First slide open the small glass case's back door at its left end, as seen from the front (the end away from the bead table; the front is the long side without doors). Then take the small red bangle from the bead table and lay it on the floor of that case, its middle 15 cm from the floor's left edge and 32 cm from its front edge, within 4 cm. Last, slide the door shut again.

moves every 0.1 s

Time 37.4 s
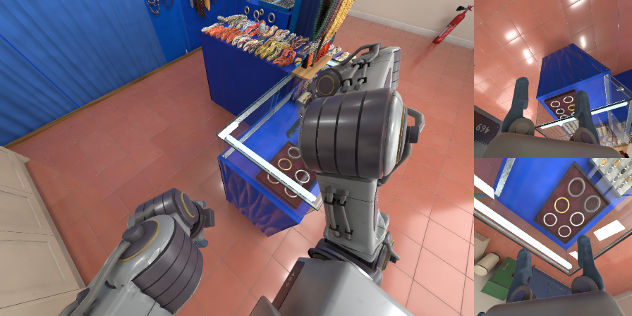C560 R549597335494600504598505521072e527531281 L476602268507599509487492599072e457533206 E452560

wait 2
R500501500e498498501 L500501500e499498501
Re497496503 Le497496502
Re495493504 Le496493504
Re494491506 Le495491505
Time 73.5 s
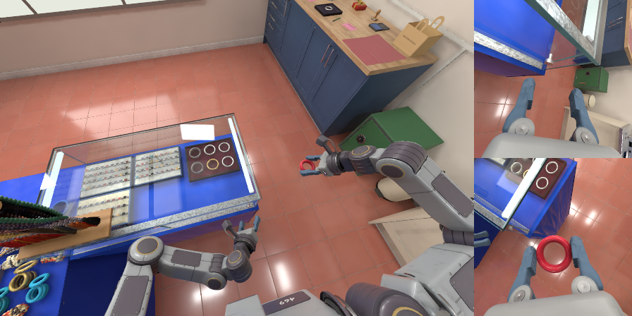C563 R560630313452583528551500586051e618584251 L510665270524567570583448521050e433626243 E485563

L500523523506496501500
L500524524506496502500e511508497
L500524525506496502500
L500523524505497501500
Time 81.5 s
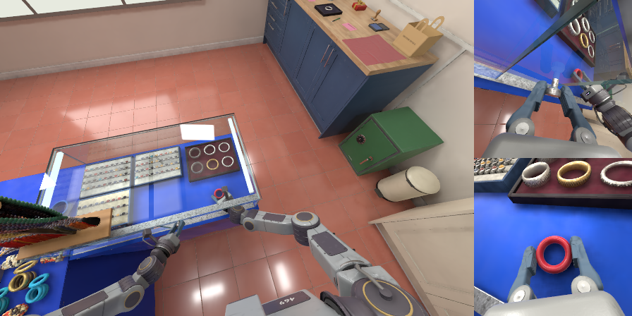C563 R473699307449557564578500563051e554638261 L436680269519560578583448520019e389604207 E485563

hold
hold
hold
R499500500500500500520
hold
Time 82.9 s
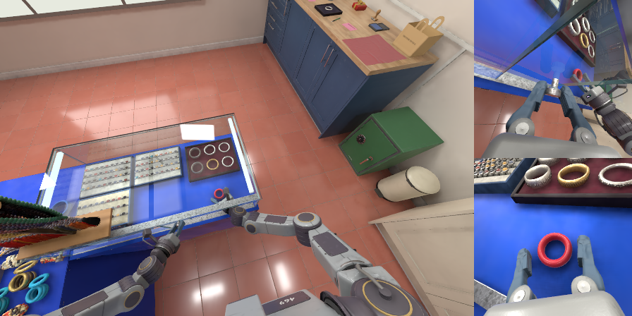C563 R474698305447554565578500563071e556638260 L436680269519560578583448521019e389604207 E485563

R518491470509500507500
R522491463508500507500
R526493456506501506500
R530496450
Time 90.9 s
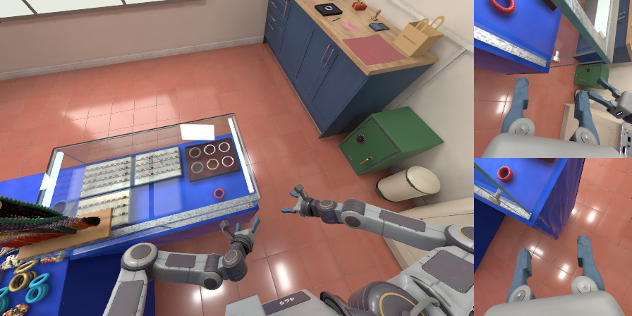C563 R551673290453581535559500581071e619591247 L508667268528569567583447520072e429629238 E485563

hold
hold
hold
hold
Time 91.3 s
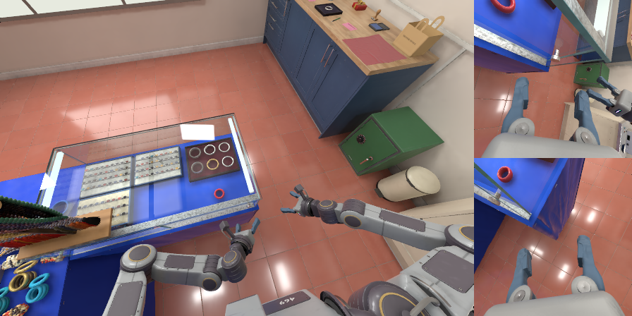C563 R551673290453581535559500581071e619591247 L508667268528569566583447520072e428630237 E485563

hold
hold
hold
hold
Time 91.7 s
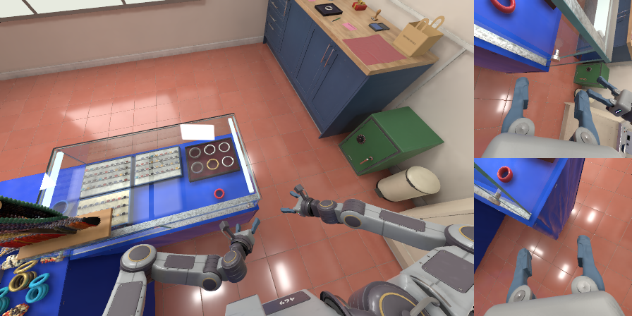C563 R551673290453581535559500581071e619591247 L508667268528569566583447520072e428630237 E485563

done
